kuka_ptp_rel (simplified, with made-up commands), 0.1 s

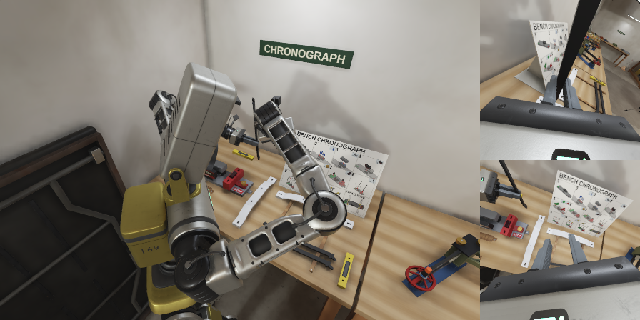R joints 110 4 -68 95 -99 86 22, 397 137 424, 47 45 -76, 87 -37 32, 33. L joints 28 114 -65 110 41 39 55, 406 419 235, 82 -53 -23, -50 -85 17, 13. Torso joints 432. Base. Camera 63 -502 886, 22 76 -61, 96 -28 -1

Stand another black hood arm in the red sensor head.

R: PTP_REL {A1 0.01, A2 -0.06, A3 -0.02, A4 -0.05, A5 -0.01, A6 0.00, A7 0.00}
L: PTP_REL {A1 -4.13, A2 -1.68, A3 1.05, A4 -6.41, A5 -5.82, A6 8.63, A7 5.48}
L: GRIP(0.3)
